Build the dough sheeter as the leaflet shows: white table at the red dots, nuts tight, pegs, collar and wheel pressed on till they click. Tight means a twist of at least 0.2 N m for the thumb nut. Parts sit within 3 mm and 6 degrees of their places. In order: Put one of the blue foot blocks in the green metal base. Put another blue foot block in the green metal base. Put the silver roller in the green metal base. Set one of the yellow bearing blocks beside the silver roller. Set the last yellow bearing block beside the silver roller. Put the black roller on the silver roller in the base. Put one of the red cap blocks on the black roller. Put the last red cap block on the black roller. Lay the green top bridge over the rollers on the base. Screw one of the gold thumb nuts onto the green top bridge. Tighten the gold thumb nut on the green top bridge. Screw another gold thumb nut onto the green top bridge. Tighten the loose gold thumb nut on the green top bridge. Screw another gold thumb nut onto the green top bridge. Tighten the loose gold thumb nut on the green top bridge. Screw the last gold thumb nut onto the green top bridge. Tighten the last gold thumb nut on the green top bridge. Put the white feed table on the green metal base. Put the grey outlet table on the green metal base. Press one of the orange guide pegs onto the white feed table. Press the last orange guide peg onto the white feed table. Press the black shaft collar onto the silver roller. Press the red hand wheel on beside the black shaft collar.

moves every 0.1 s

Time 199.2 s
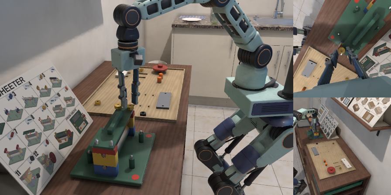C526 R486598445500600500431500428033e561515491

R500500501501447500500
R500500500500447500500
R500501500500445500500e493503512
R500501500500446500500
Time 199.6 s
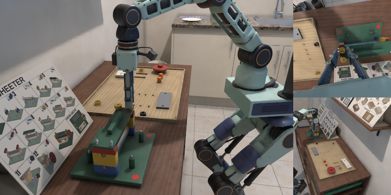C526 R486598446500600500505500400033e558516495

R500500500501447500500
R500499500501446500500
R500500500500447500500
R500501500500446500500
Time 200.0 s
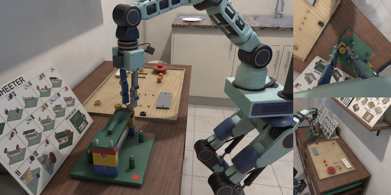C526 R486598446500600500575500433033e556517499

R500501500500446500500
R500500500501446500500
R500500500500446500500
R501500500500445500500
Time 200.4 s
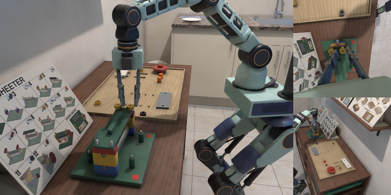C526 R486598445500600500600500508033e553519502

R500503500500446500500e492506510
R500506500500450500500
R500508500500461500500
R500508499500475501479
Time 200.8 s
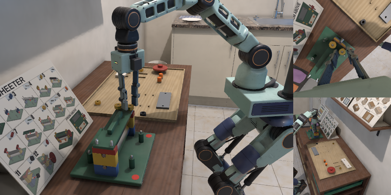C526 R486600446501600500570500572033e550521505

R500506500500488501500
R500503500
hold
hold
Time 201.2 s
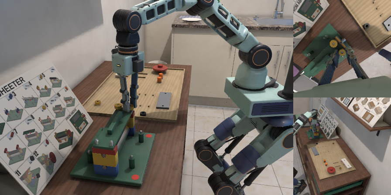C526 R486601446500600500562500579025e550522506

hold
hold
R500501500500511500500
R500501500500523500500
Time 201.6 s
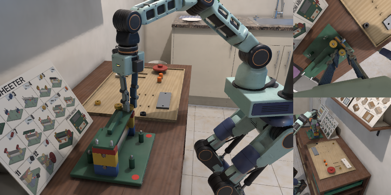C526 R487601446500600500567500574025e550522505

R500501500500537500500
R499501500500549500500
R499501500500554500500
R499501500500555500500
